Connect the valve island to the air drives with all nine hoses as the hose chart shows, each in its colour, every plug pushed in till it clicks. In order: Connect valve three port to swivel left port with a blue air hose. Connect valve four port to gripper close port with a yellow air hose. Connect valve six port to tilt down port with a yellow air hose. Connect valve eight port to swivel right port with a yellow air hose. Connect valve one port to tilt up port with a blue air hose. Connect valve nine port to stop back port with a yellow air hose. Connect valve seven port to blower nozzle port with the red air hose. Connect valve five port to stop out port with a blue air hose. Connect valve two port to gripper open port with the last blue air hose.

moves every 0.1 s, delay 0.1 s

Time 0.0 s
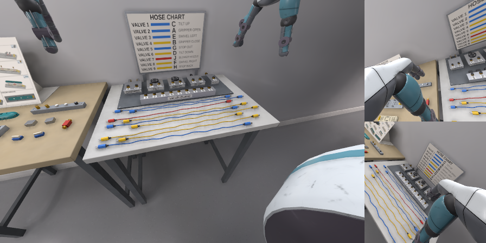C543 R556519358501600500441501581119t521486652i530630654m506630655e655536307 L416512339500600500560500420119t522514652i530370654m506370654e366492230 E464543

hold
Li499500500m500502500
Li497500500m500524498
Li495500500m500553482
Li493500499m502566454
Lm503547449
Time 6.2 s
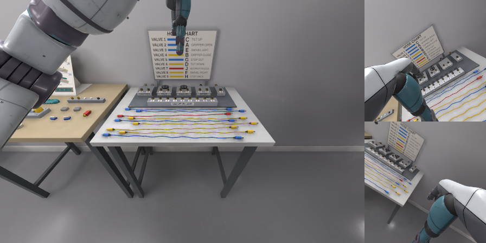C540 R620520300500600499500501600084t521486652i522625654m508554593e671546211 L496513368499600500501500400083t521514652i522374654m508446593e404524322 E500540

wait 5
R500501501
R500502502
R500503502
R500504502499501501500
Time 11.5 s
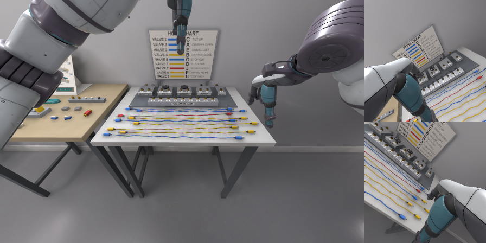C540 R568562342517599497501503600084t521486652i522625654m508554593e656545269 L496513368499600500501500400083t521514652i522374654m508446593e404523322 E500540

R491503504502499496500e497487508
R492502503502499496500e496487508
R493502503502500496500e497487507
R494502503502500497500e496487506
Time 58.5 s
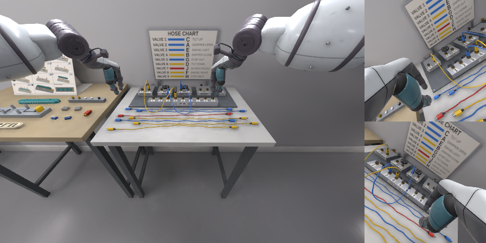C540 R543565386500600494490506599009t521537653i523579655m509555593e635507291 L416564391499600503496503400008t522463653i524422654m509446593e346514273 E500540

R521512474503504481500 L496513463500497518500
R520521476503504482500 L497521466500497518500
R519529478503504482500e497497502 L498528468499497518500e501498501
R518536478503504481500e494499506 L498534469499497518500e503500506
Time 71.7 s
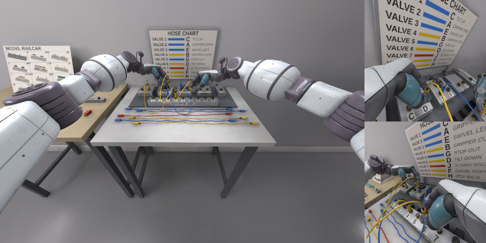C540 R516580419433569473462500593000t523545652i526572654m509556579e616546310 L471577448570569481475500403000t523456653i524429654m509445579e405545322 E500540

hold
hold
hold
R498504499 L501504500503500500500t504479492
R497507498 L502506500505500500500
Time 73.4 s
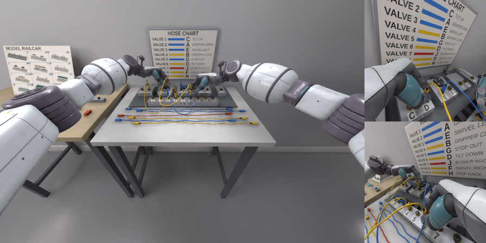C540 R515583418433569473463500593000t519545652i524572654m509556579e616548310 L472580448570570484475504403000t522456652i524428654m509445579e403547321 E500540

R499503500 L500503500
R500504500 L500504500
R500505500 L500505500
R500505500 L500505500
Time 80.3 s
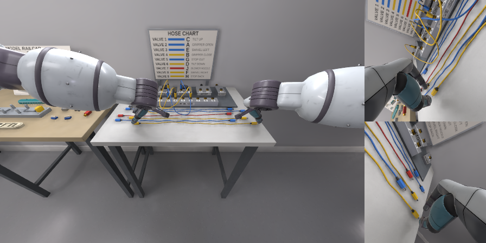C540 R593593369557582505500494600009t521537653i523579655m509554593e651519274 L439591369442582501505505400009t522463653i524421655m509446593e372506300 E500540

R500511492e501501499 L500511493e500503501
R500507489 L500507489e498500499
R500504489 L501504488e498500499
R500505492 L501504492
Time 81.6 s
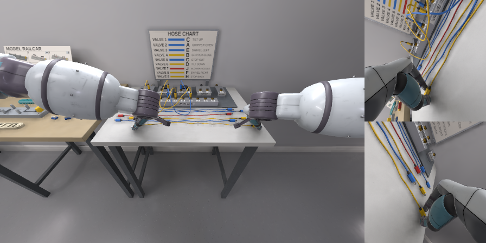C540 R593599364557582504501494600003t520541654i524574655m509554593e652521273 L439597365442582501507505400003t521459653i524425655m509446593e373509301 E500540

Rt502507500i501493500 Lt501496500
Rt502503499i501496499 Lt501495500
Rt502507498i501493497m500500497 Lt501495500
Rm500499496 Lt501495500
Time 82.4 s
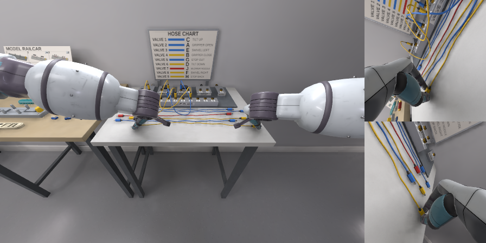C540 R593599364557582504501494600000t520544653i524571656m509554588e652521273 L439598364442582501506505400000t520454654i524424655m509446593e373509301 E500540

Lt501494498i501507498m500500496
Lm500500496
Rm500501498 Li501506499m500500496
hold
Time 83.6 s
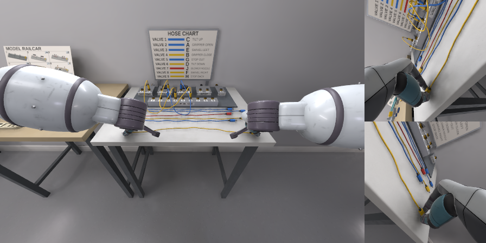C540 R584599350557582505501493600000t520545654i524572656m509555582e652521274 L431597351442582503502506400000t520453653i524426655m509445583e361509291 E500540

R484504481 L485501482e479514480
R490504488 L491501489e485515487
R495504494t501504499i501495499 L495502495t501497499i500503499e493509494
Rt500499500i500499500 Lt500501500i500499500
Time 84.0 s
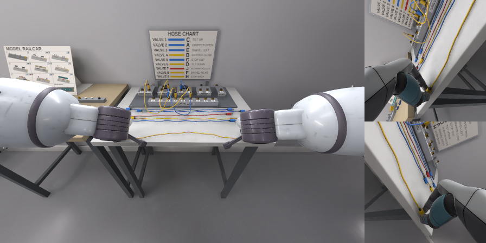C540 R577599342558581506500493600000t520545654i524572656m509555582e649520278 L424597342443582504500505400000t520452653i524426655m509445583e352515281 E500540

Ri500500499
Rt500499500 Lt500502500i500499500
Rt500499500i500501500 L499502500500500500500t500502500i500499500
Rt500498500 Lt500502500i500499500
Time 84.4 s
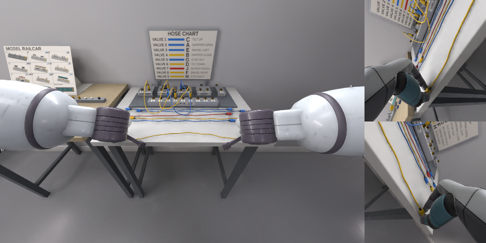C540 R576599341558581505500494600001t520544654i524574656m509555582e649520278 L424597342442582504500505400000t520453653i524424655m509445583e351515281 E500540

Rt501495500i500504500m500500501 Lt500505500i499495500m500500501
Rt501493500i499508499m500498504 L500501501t501508501i499494500m500500503
Rt501495500m500498505 Li499493500m500499505
R500503500i499507499m500499505
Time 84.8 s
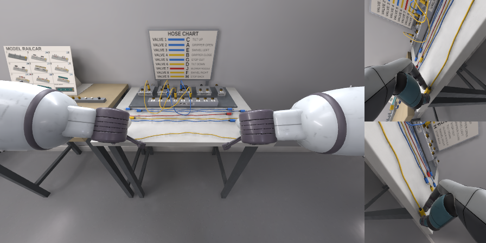C540 R576599341558581505500494600007t520538654i524577655m509554585e649520278 L424598342442582504500505400007t520460653i523420655m509445585e351515281 E500540

Rm500499504 Lt501502500i500499500m500500503
Rm500500503 Li500502500m500500503
Rt501500500i500503501m500500503
Ri500502501 Lm500500503
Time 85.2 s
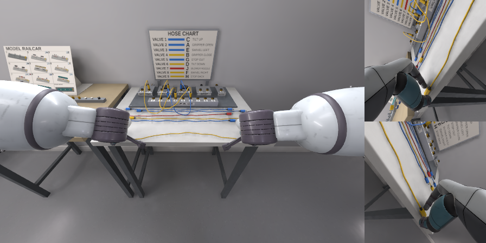C540 R576599341558581505500494600010t521537654i523581654m509553591e649520278 L424598342442582504500505400010t521462653i523419655m509445590e351515281 E500540

Rm500501502
Ri500501502
Lm499501501
R500502500502500499500 L501501500502500501500
R500503499505501497500 L502501499505499504500i500501500
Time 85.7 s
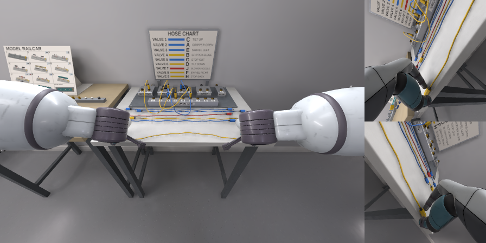C540 R576599341558581505500494600010t521537654i523580655m509554592e649520278 L424598342442582504500506400010t521462653i523419655m508446593e351515281 E500540

R499503498508502494500i500501500 L502501497509499506500i500502500
R499503498511502492500i500499500 L503501496511499508500
R498503497513502491500i500498499 L503502496512498509500
R497503496513502491500 L503504496513498509500e524506526
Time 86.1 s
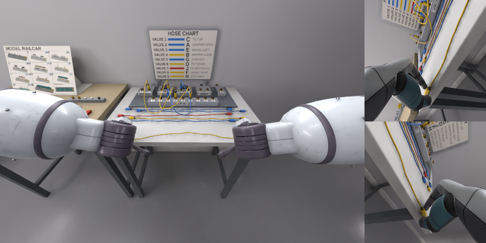C540 R576600340565574514501480598010t521537654i523581656m509554592e646521283 L425597341435575514501519402009t521463653i523421655m508446593e355516286 E500540

R497504496511502492500e480503524 L503504497512498508500e524503525
R497504497509501493500e475488525 L504504497509498507500e526493525
R497503498507501495500t500502500i500499500e462462530 L503504497507499505500t500499500i500501500e537471526
R499501498504501496500t500502499e466460524 L500502498504499504500i500502500e533467520
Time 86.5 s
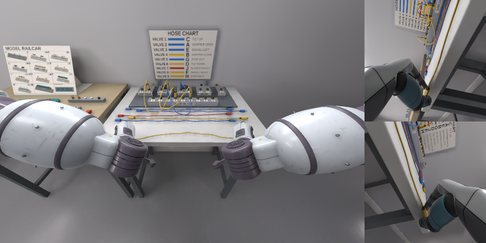C540 R575601339573564525500463593009t521537654i523579655m509554592e633516295 L426599339427564525500536407008t521462653i523421655m508446593e369513299 E500540

R501499498t500508498i501494499m500500499e482478511 L499499498t501493498i501508498m500500498
R501500498t501514496i502487496m500500496e494493503 Lt501486496i502515496m501500496
Rt500500501i500499500m500500501 Lt502483495i503516495
Rt500499500i500499500m500500501 L500500500t501488497i502511497m500500496
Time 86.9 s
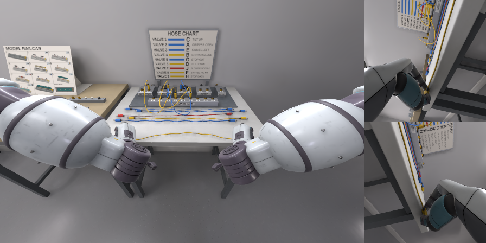C540 R575601338575562525500462593000t521543652i524574654m509554590e628511298 L425599339425562525500537407000t521457652i524428654m509446589e373509301 E500540

Rt501505498i501494498m500500499 Lt502488496i502511496m500500496
Rt502516495i503484495m500499496 Lt503483494i502517493m500500496
Rt502520493i503481493m500500496 Lt504482494i503518493m500500496
Rm500500496 Lt504481494i503518493m500500496
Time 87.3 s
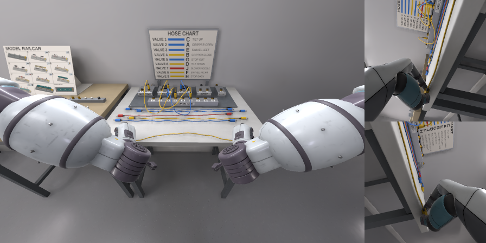C540 R575601338575562525500463593000t521544652i525572654m509554589e628510298 L425599339425562525500537407000t520456652i524428653m509446585e373509301 E500540

Ri503482493m500500496 Lm500500496
Rm500500496 Lm500500497
Rt504518494m500500496 Lm500499497
Rm500500496
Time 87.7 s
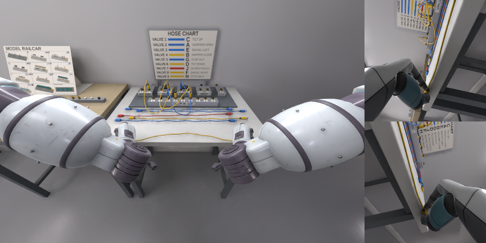C540 R575601338575562525500463593000t520545652i524572653m509554584e628510298 L425599339425562525500537407000t520455652i524428653m509446580e373509301 E500540

R499497500499500501500 L501497501499500499500e499494498
R497492501498499503500m500501497 L502492502498501498500e497490494
R495485504496498505500e516495484 L505485504496502495500
R494479506493498507500e525499476 L508479506493502492500e478492478
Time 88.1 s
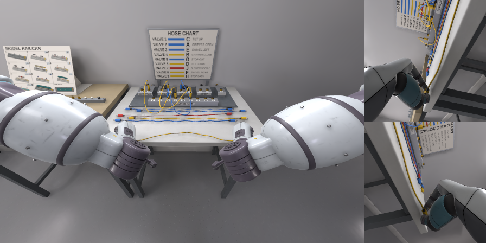C540 R574598339572565524500466594000t520545652i524572653m509555580e632509295 L427596340428565523500534406000t520455652i524428653m509445579e371505298 E500540

R493474511492497510500e529499470 L513475514493503490500e475500477
R491473518493495513500e532505467 L517474523494504487500
R491474524494494515500e529505468 L521474532495504484500e482500482
R492475528495494517500 L525475538496505483500t506481493m500499500e483512487
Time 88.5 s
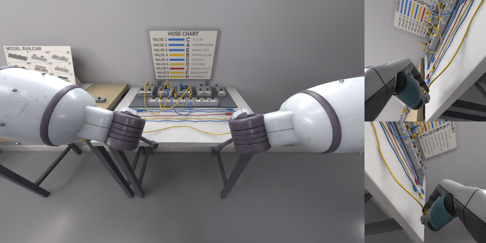C540 R570589345560577520500475597000t520545652i524572653m509555579e641510286 L433587347440577520501526403000t520455652i524428653m509445579e364504291 E500540

R490474530495493518500e522507473 L525476541496506482500e490510491
R489474530495493518500e519513477 L525477542496505482500e495501496
R491474530495494518500e514508481 L526476542497505481500e498499499
R492475531496494519500t505519494m500501499e510501485 L526476541497506481500
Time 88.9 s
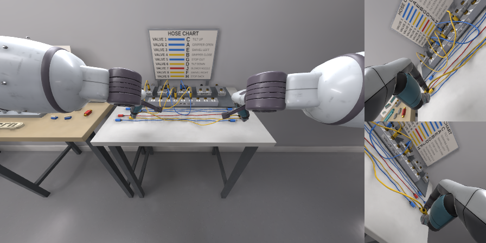C540 R565578357537591517496483598000t520545652i524572653m509555579e649512276 L445577364462591517500519402000t521455652i524428653m509444579e360506288 E500540

R491475531496493519500 L525477541497506482500
R490475530495493518500 L525478541497505482500
R491476531495494518500 L526478542497505481500e508503509
R491477531495494519500 L526478543497505481500e510503511
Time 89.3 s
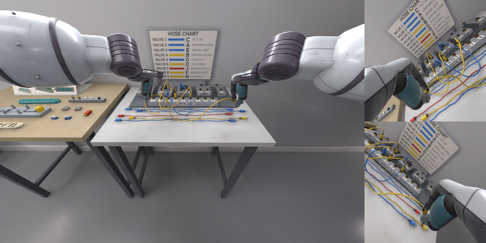C540 R559566372508599511490490599000t521545652i524572653m509556578e651512272 L459566384492599513496513401000t521455652i524428653m509444579e363506291 E500540

R491479531495494519500 L526481542496505481500e512507514
R491483532495494518500 L527484542496505481500e515509517
R490491533495494518500 L527490544496505482500e518513520
R488498534495494518500 L528498546496505482500e521519523
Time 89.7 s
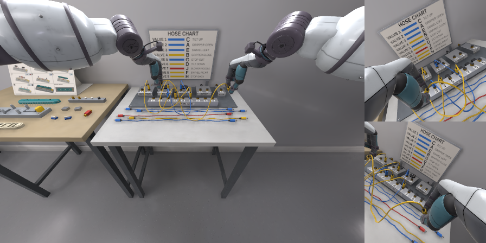C540 R554559385481598502483495598000t521545652i524572653m509556578e649513276 L472558402519598505491507401000t521455652i524428653m509444579e370509299 E500540

R488504534494494518500 L529503546496505482500e524524525
R488507534494493518500 L529505546496505482500e527527526
R488508534494493518500 L530506546495505481500e532530527
R487509534494494517500 L530506546495505481500
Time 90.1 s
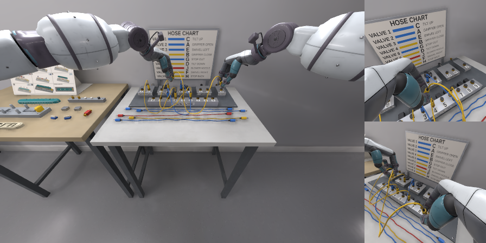C540 R549559397460591492475498597000t521545652i524572653m509556578e645518283 L484558419541591496485503401000t521455652i524428653m509444579e379516307 E500540

R487509535494494517500 L530507546496505482500
R487510534494494517500 L530509546496504483500
R488512531494495516500e474528528 L528512542496503484500
R490515526495496514500e475525525 L525515535496503487500
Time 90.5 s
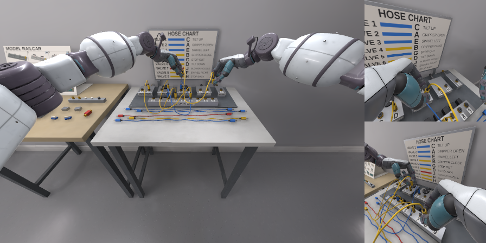C540 R542563411441578479466500594000t521545652i524572653m509556578e635529295 L497560438562577486477500403000t521455652i524428653m509444579e399531320 E500540

R492519518497497509500t506519493 L518521524498502491500
R495524511498499505500 L512526514499501495500
R497527506 L506530507t507481494
R497528503 L504528504e508513500
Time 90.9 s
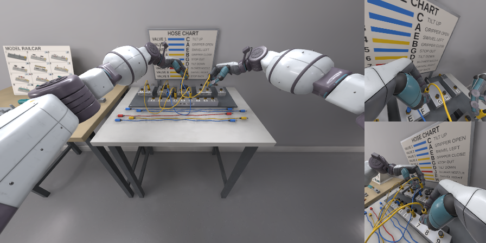C540 R539573418433569473463500593000t521545652i524572653m509556578e626541304 L504570447570569481474499404000t521455652i524428653m509444579e420544326 E500540

R498522502 L503523503e504508499
R499514501 L502515502
R500506500 L501508500
Lt501480493i503519493
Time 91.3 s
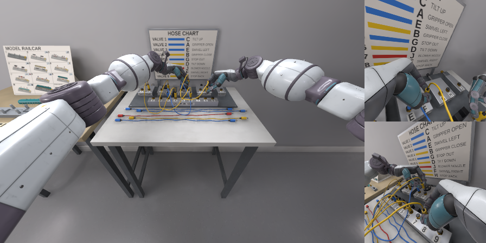C540 R538580419433569473463500593000t522545652i524572653m509556578e625544304 L505577448570569481474500403000t523456652i524428653m509444579e421546327 E500540

hold
R500501500
hold
hold
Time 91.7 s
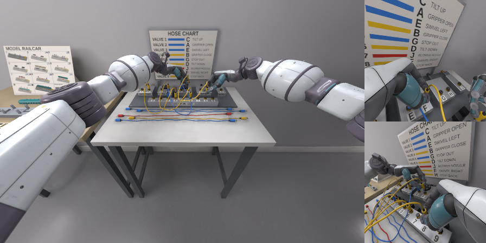C540 R539580419433569473463500593000t522545652i524572653m509556578e625544304 L505577448570569481474500403000t519455652i524428654m509444579e421547327 E500540

hold
R498503500 L501503500497500501500
R497506499499500499500 L502505501494500501500
R498508499 L502506501495500501500
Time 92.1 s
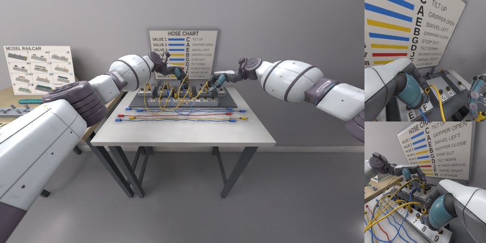C540 R538581419433569473463500593000t522545652i524572653m509556578e625545304 L505578448569569479474497403000t519455652i524428654m509444579e422546327 E500540

R500507500 L501506500
L499504500
hold
hold
